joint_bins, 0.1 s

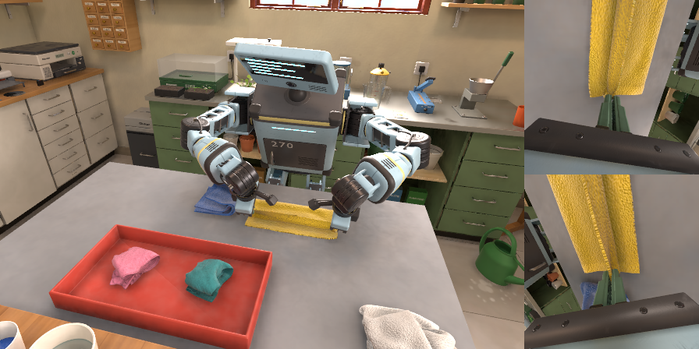R joints 129 15 -97 67 120 -105 -36, 520 -84 848, -50 0 -86, 86 0 -50, 3. L joints 133 29 -102 72 -59 105 129, 530 193 851, -50 -4 -87, -86 10 49, 2. Torso joints 286. Base. Camera 1348 124 1476, -85 -18 -50, -22 98 2

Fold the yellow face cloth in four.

125 125 128 122 127 127 124 5 125 125 127 121 127 129 124 2 128 128 128 128
